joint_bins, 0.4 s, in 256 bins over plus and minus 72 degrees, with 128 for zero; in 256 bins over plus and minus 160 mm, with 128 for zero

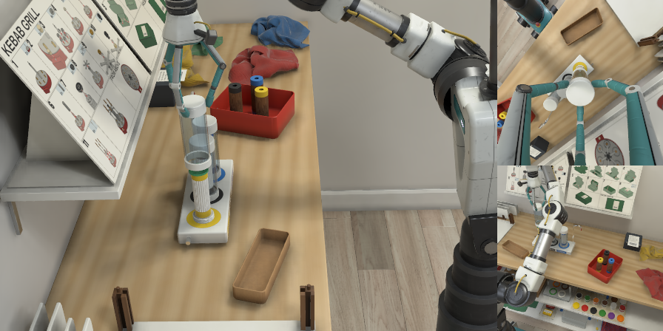R joints 128 9 -102 45 -63 108 -159, 630 1 326, 0 0 -100, 96 28 0, 52, tips 0 -32 199, 28 16 199, -29 17 200. Torso joints 270. Base. Camera 401 1331 1042, 8 -84 -54, -100 -6 -5

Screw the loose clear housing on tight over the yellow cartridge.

125 132 128 137 126 122 132 55 128 128 128 128 128 128 128 128 128 128 128 128 128
